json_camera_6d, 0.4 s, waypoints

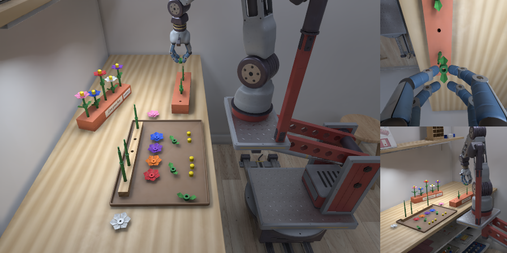R -46 -337 1263, 0 68 73, -100 -3 3, 15, tips 18 -15 146, 18 16 146, -18 14 146, -18 -15 146. Base. Camera 658, 1 -80 -60
{"arm": {"position": [-0.046, -0.337, 1.263], "rotation": [-0.037, 0.731, -0.681, -0.999, -0.026, 0.027], "gripper": 0.015, "thumb": [0.018, -0.015, 0.146], "index": [0.018, 0.016, 0.146], "middle": [-0.018, 0.014, 0.146], "ring": [-0.018, -0.015, 0.146]}, "base": [0.000, 0.000, 0.000]}

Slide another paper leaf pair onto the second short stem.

{"arm": {"position": [-0.034, -0.330, 1.267], "rotation": [-0.037, 0.731, -0.681, -0.999, -0.026, 0.027], "gripper": 0.012, "thumb": [0.018, -0.014, 0.146], "index": [0.018, 0.014, 0.146], "middle": [-0.018, 0.015, 0.146], "ring": [-0.018, -0.015, 0.146]}, "base": [0.000, 0.000, 0.000]}
